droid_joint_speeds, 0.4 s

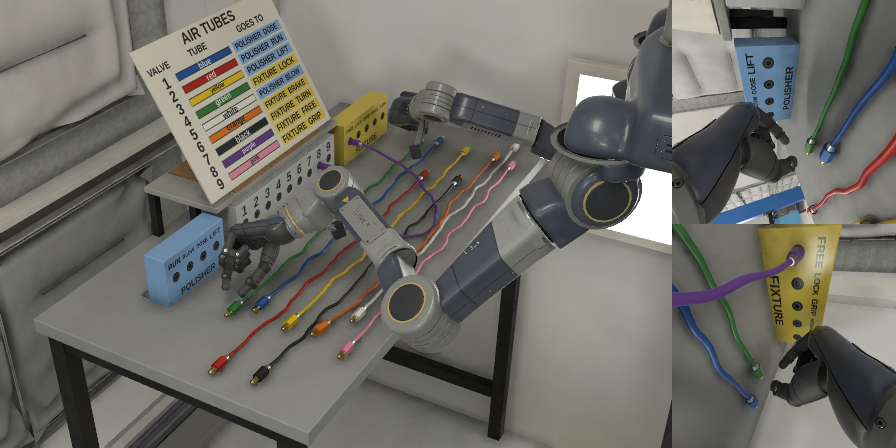R joints 32 43 -50 76 -20 -76 0, 624 -374 50, 1 -76 -64, 100 1 0, 10, tips 15 29 125, 15 64 126, 6 43 74, -10 41 66, -21 39 60. L joints 36 52 -72 79 -8 -81 13, 622 325 49, 5 76 -64, -100 6 0, 9, tips 15 -30 124, 16 -64 125, 6 -44 74, -10 -41 66, -21 -39 59. Torso joints 593. Base. Camera -170 1330 933, 44 -74 -52, -87 -50 -1

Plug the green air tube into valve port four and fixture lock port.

[-0.02, -0.07, -0.03, -0.14, -0.09, 0.11, 0.12, 0.91, 0.000, 0.000, 0.000, 0.000, 0.000, 0.000, 0.000, 0.000, 0.000, 0.000, 0.000, 0.000, 0.000, 0.000, 0.000, 0.02, -0.07, -0.10, -0.12, -0.07, 0.13, 0.12, 0.90, 0.000, 0.000, 0.000, 0.000, 0.000, 0.000, 0.000, 0.000, 0.000, 0.000, 0.000, 0.000, 0.000, 0.000, 0.000, 0.000, 0.000, 0.000, 0.000]
